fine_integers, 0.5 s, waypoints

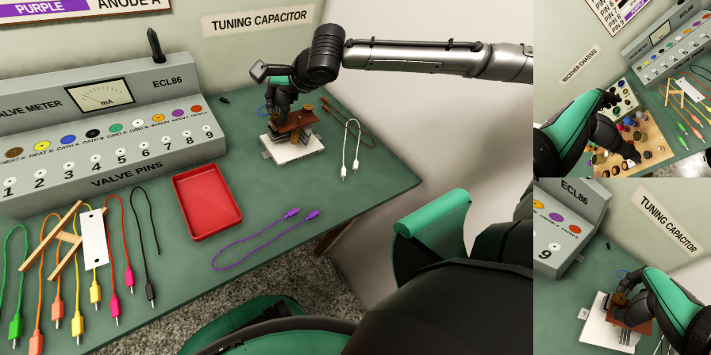R 504 -286 903, 0 1 -100, 99 -13 0, 28, tips 15 26 124, 24 69 125, 6 69 125, -10 42 60, -22 40 56. L 320 378 1071, 0 0 -100, -100 0 0, 96, tips 15 12 123, 21 -106 124, 4 -106 125, -13 -107 122, -28 -104 102. Base. Head -28 47. Camera 134 -37 1260, 49 -32 -81, -46 -89 7
50429,-28602,90345,-23570,-20676,-116,2781,1504,2573,12393,2396,6855,12535,643,6853,12477,-1034,4174,6047,-2204,4039,5560,31961,37766,107130,22226,-22202,-6,9600,1510,1202,12308,2107,-10567,12423,401,-10621,12530,-1251,-10690,12154,-2811,-10438,10221,0,0,0,-4814,8199

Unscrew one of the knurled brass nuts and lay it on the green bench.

50698,-28516,90345,-31160,-3670,-125,2806,1504,2472,12393,2390,6722,12529,637,6717,12470,-1031,4173,6437,-2189,4027,5734,31930,37796,107096,22226,-22195,-2,9600,1510,1202,12308,2107,-10567,12423,401,-10620,12530,-1251,-10690,12154,-2811,-10438,10221,22,-22,5,-4812,8197
